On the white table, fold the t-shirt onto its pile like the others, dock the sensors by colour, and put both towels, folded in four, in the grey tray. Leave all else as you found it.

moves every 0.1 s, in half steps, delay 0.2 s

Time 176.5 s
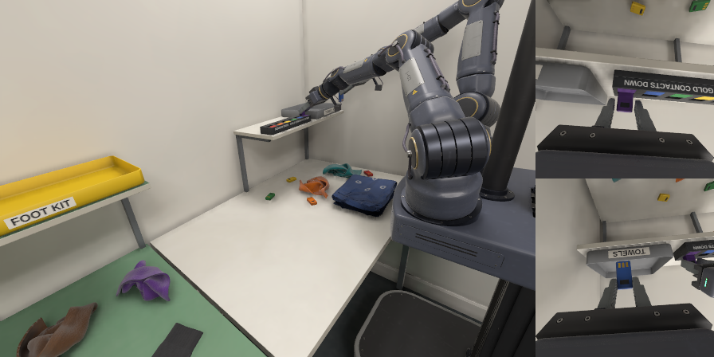C524 R589529563439558555433499426027e670463474 L539543543440557556432501426035e601494437

L529470470
L532470460
L529472451500500500504
R495498491 L517478436
R488496485 L500482425500498500506
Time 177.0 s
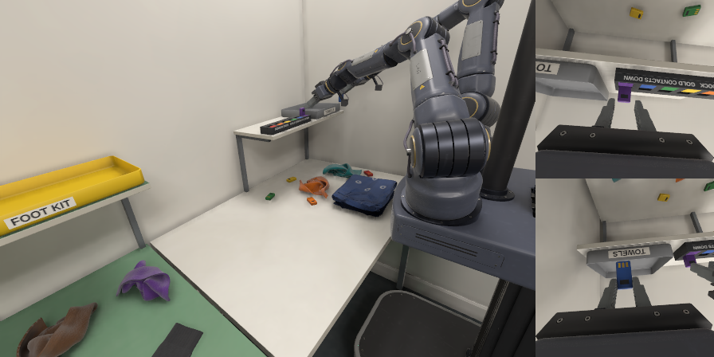C524 R590529562439558555433499426027e670463474 L546537535440557556432501427035e608486430

R476496477 L485486425
R467496468 L474488431
R457496458 L470490437
R452494456 L466490442
R448496453 L464490443
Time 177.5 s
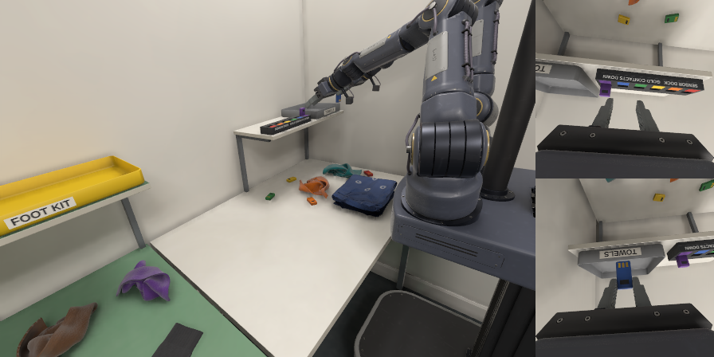C524 R583529557439558555433499426027e667462472 L543533518439556556433501426041e611476418

R449496455 L462490444
R450496457 L460490444
R449496455 L457490441500500500503
R449498455 L452492441
R450498457 L452492441
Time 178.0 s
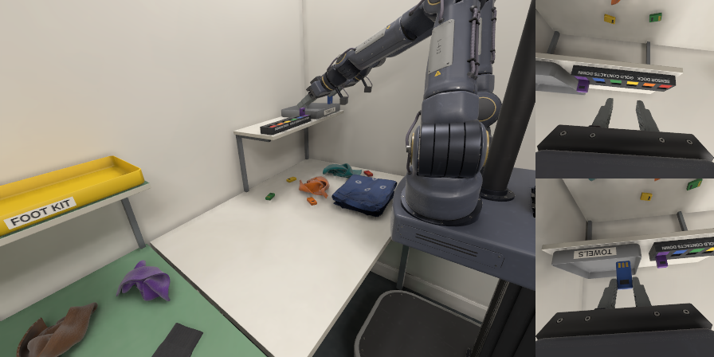C524 R570529546439558555433499426027e658459467 L532531504440557556433501426041e607468409

R449498459 L450494442
R449496459 L446494441
R447498462 L448496447
R445500461 L455496453
R439502463 L468498465
